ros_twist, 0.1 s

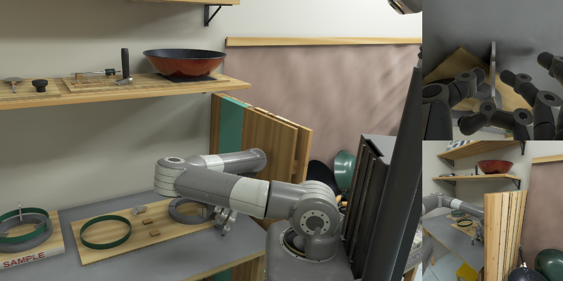R 328 -369 46, 37 4 -93, 7 100 7, 20, tips 0 -23 176, 30 71 178, 0 21 178, -30 -25 119. Base. Camera 215 776 809, 14 -93 -35, -99 -16 4

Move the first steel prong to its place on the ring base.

twist: {linear: {x: -0.003, y: 0.002, z: -0.014}, angular: {x: 0.00, y: 0.00, z: 0.00}}
gripper: {position: 0.020}
thumb: {thumb_x: 0.000, thumb_y: 0.000, thumb_z: 0.000}
index: {index_x: 0.000, index_y: 0.000, index_z: 0.000}
middle: {middle_x: 0.000, middle_y: 0.000, middle_z: 0.000}
ring: {ring_x: 0.000, ring_y: 0.000, ring_z: 0.000}
cmd_vel: {linear: {x: 0.000, y: 0.000}, angular: {z: 0.00}}
